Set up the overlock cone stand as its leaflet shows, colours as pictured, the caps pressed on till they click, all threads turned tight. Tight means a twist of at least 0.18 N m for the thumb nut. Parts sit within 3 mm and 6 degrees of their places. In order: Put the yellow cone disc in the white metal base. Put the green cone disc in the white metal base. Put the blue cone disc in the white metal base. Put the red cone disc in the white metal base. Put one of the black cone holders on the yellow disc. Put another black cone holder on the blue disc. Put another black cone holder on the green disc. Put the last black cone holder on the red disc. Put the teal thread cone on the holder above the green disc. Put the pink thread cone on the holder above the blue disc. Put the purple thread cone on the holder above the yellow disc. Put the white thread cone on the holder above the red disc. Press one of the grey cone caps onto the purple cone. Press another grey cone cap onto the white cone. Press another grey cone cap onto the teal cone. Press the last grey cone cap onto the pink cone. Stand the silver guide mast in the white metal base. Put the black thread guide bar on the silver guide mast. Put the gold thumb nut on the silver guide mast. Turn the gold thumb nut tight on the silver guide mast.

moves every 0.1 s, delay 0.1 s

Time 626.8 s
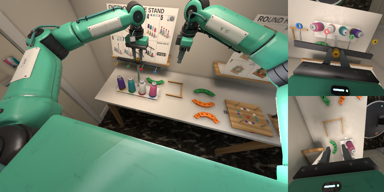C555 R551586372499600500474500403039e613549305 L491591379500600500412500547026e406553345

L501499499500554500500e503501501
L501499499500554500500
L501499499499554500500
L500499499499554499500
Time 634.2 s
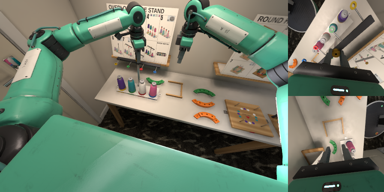C555 R551586372499600500474500403039e613549305 L491591379500600500490500599025e406554345

L500499498499555499500
L500499498499554500500
L501499498500555500500e502502501
L500499498499554500500
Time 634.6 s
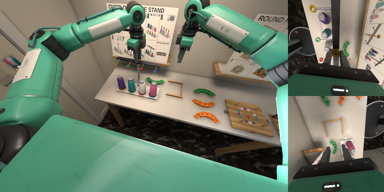C555 R551586372499600500474500403039e613549305 L491591379500600500563500577025e406555346

L500499498499554500500
L500499499499554500500e503501501
L500499499500554500500
L500499499500555499500
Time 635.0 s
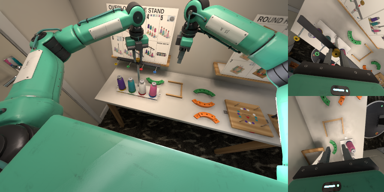C554 R551586372499600500474500403039e613549305 L491591379500600500599500510025e407555346

L500499499499555499500
L501499499499554500500e502502501
L501499498500551500510
L501499498500532499500
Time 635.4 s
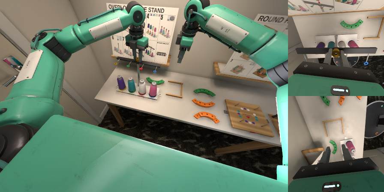C555 R551587372499600500474500403039e613549305 L491592379499600500578501437025e407557346

L500498498499512499500
L500498499499502500500
L500499499500497500500
L501499499501478500500
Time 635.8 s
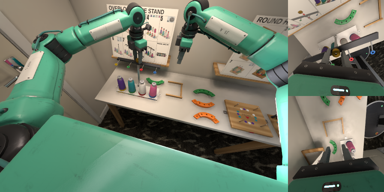C555 R551587372499600500474500403039e613550305 L491592379500600499564500423035e407558346

L500499499500458501500e501496500
L500499498500448501500
L500499499500446500500
L501499499501446500500
